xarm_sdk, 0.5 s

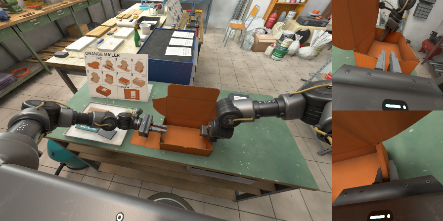R 502 -132 26, 39 1 -92, 4 -100 0, 11. L 458 97 73, 5 -99 -12, -100 -4 -3, 13. Base. Head 12 50. Camera 120 17 634, 63 13 -76, 21 -98 0
right.set_servo_cartesian([502.5, -131.5, 25.6, 179.8, -23.3, 2.5])
right.set_gripper_position(82)
left.set_servo_cartesian([458.3, 97.5, 72.8, -165.4, -82.6, -102.1])
left.set_gripper_position(101)
base.move(0.0, 0.0, 0.0)
head.move(12.0, 50.1)

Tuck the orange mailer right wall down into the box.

right.set_servo_cartesian([505.5, -135.0, 8.9, 173.9, -24.4, 5.3])
right.set_gripper_position(236)
left.set_servo_cartesian([459.0, 97.4, 64.4, -171.4, -82.1, -96.2])
left.set_gripper_position(115)
